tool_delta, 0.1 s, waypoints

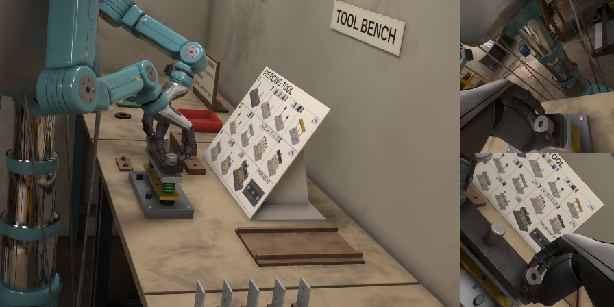R -74 551 1638, 1 100 0, 92 0 39, 28, tips 16 24 125, 25 67 126, 6 67 125. L -130 549 1820, 0 100 0, 60 0 80, 28, tips 14 -24 125, 24 -68 125, 5 -67 125. Base. Camera 1520, 4 31 95, 99 -12 0

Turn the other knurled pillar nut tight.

R502499500500501446507t499498499i499505499m500503500 L501500500500500444504t501502499i500498500m500498500 B500500500
